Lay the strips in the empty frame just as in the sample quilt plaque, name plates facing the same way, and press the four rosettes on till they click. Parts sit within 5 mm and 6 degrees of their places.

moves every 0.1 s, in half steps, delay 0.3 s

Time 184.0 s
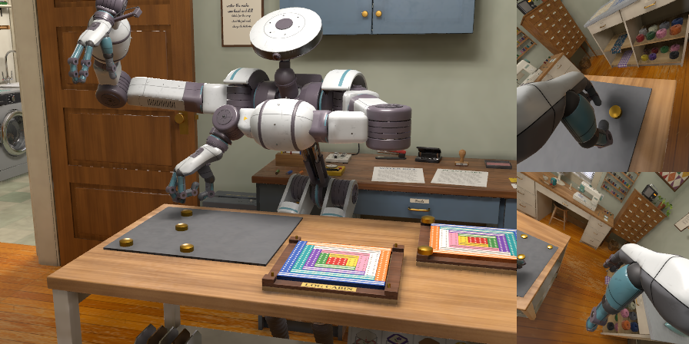C513 R379528711500600500453500412119t521486652i530630654m506630655e367547818 L451616665500600500586500550023t524472633i525412635m509446592e584558638

hold
hold
hold
L500508500
L500516500
L500520500
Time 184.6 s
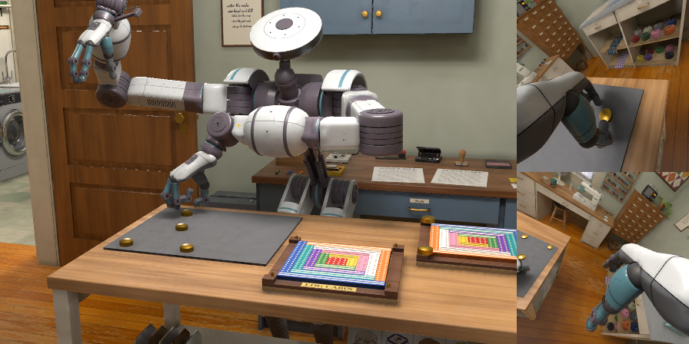C513 R379528711500600500453500412119t521486652i530630654m506630655e367547818 L448621667500600500588500548023t524472633i525412635m509446592e579562638

L500516500t500498500i500501500
L500512500t500495500i500505501
L500506500
Li500505500
Lt500498500i501505500
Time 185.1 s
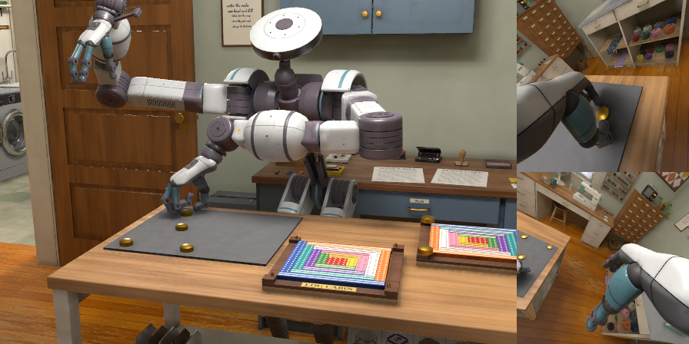C513 R379528711500600500453500412119t521486652i530630654m506630655e367547818 L448624667500600500588500548022t524471633i525412635m509446592e579564638

Lt500501500i500501500
L500502500t501500499i501504499m500500499
Lm500500498
Lt501497499i501505499m500500497
Lt500496499i500504499
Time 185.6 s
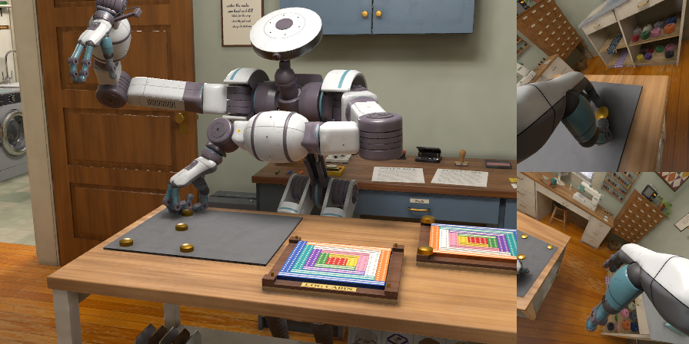C513 R379528711500600500453500412119t521486652i530630654m506630655e367547818 L448625667500600500588500548016t524468634i526418636m509446592e579564638

Lm500500498
L500500500
L500498500m500500499
L500494500m500500499
L500486500
L500478500m500500499
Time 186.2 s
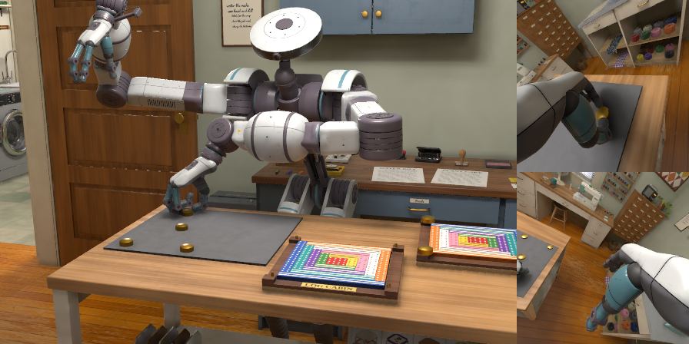C513 R379528711500600500453500412119t521486652i530630654m506630655e367547818 L448625667500600500588500548014t525467633i526419636m509446589e579564638

L504470496t500496499i501506498m500500499e507476499
L514464489m500500498
L539460474t500495498i501507497m500500497
L562462458t500494497i501507497m500500497
L580466447t500493497i501508497m500500497e599480509
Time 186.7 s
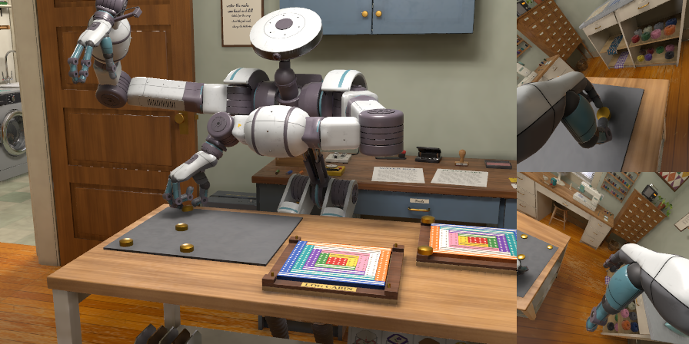C513 R379528711500600500453500412119t521486652i530630654m506630655e367547818 L448619667500600500588500548014t525466634i526420636m509446588e579562638

L587474443m500500497e609480513
L588478442t500492497i501509497m500500497e608486519
L588484442t500493497m500500497e603494525
L588482439i501508496m500499497e604496529
L590486438t500494497e599498533
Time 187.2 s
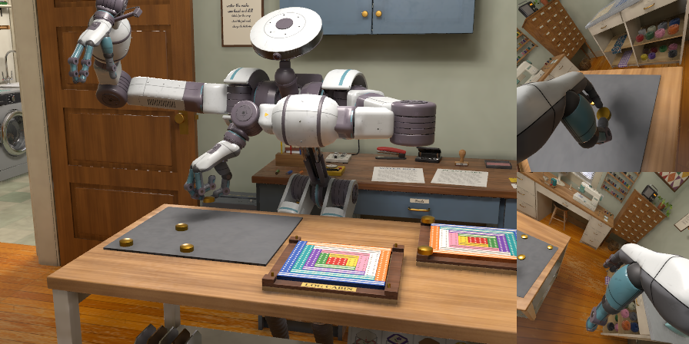C513 R379528711500600500453500412119t521486652i530630654m506630655e367547818 L467611655500600500588500548014t524466634i526420636m509445583e600556639

L591488439i501507497m500499498e595498537
L590488438t500495498e589498540
L590492441e589500542
L588494439e582502544
L590492438e575502545
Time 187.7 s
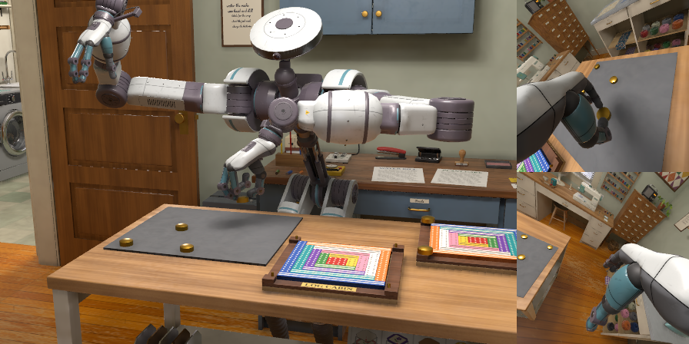C513 R379528711500600500453500412119t521486652i530630654m506630655e367547818 L491607639500600500588500548014t524466634i526420636m509444579e627555648

L591496439e566502545
L591496439e565498546
L590496441
L588498439
L590498438
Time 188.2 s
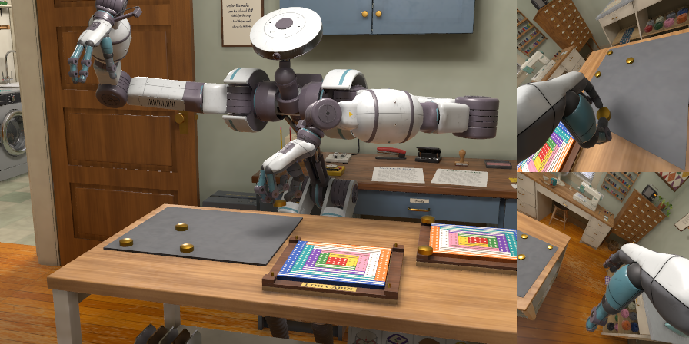C513 R379528711500600500453500412119t521486652i530630654m506630655e367547818 L516605623500600500588500548014t524466634i526420636m509444579e648556660

L590500438i501506497
L591502439t501495498
L591504439
L591506439
L591508439
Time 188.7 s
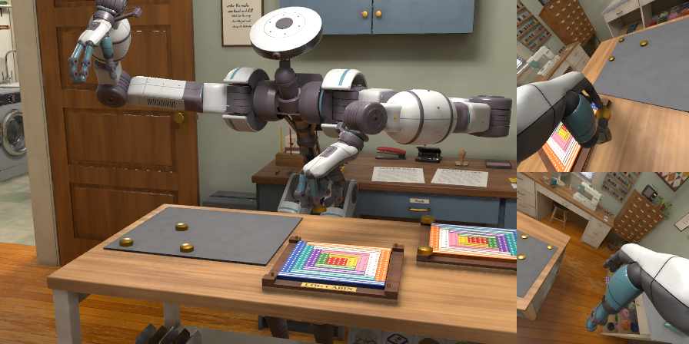C513 R379528711500600500453500412119t521486652i530630654m506630655e367547819 L540605607500600500588500548014t524466634i526420636m509444579e662557671

L588508439e519496520
L588516439e515498516
L585520442e511500512
L572528451
L555530462
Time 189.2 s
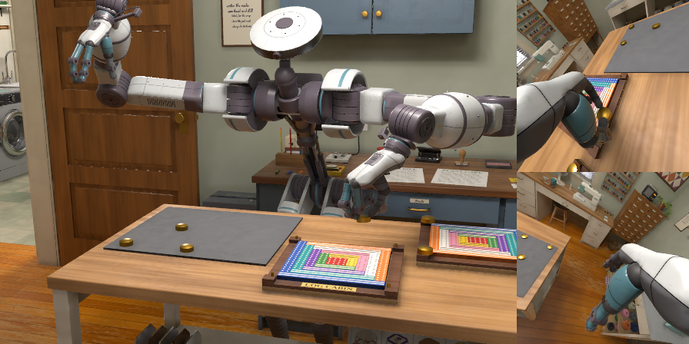C513 R379528711500600500453500412119t521486652i530630654m506630655e367546819 L564607590500600500588500548014t524466634i526420636m509444579e669558678

L530530480
L512522492
L501512499
hold
hold
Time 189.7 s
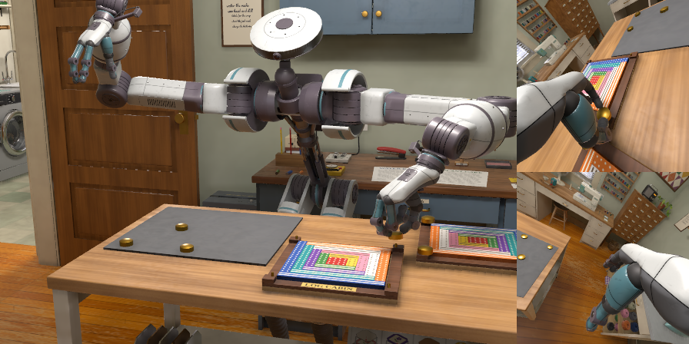C513 R379528711500600500453500412119t521486652i530630654m506630655e367547818 L579614581500600500588500548014t524466634i526420636m509444579e671559680

hold
L500502497
L499504496
L497508494
L497510494
L499510496
